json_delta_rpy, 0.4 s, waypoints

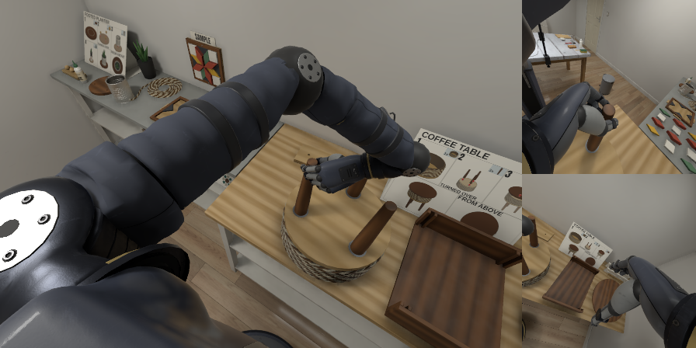R 442 -304 1451, 0 0 -100, 100 0 0, 96, tips 15 -12 123, 21 106 124, 4 106 125, -13 107 122, -28 104 102. L 514 195 1159, 26 74 -62, 94 -33 -1, 6, tips 16 -31 125, 16 -61 125, 6 -43 73, -10 -40 66, -21 -39 60. Base. Head 37 52. Camera 110 44 1643, 49 38 -78, 60 -80 0

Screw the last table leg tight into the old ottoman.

{"right": {"position": {"x": 0.3, "y": 1.0, "z": 0.1}, "thumb": {"thumb_x": 0.0, "thumb_y": 0.1, "thumb_z": 0.0}}, "left": {"position": {"x": 3.3, "y": 2.6, "z": 0.5}, "rotation": {"roll": -0.2, "pitch": -0.1, "yaw": -11.3}, "grip": 0.00, "thumb": {"thumb_x": 3.5, "thumb_y": -33.8, "thumb_z": -15.8}, "index": {"index_x": 7.3, "index_y": 35.2, "index_z": -17.4}, "middle": {"middle_x": 0.0, "middle_y": -0.2, "middle_z": -5.0}, "ring": {"ring_x": 0.0, "ring_y": 0.0, "ring_z": -4.7}, "little": {"little_x": 1.0, "little_y": -0.5, "little_z": -4.0}}, "base": {"forward": 0.1, "left": 0.0, "turn_left": 0.0}, "head": {"pan": -0.1, "tilt": 0.0}}
